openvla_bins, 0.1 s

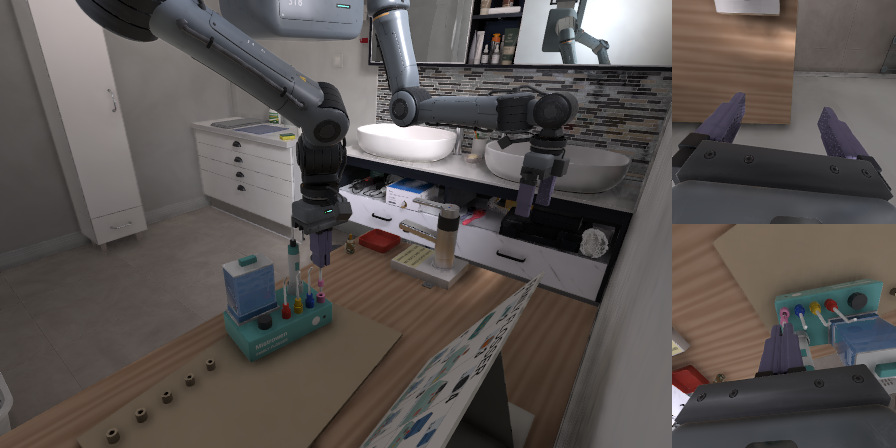R -29 67 728, 0 91 41, -78 25 -57, 3. L 450 -44 851, 0 91 41, 76 -26 60, 94. Base. Camera 1320, 0 -91 -41

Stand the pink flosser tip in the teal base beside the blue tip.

128 130 129 128 128 128 1 128 128 128 128 128 128 255 128 128 128
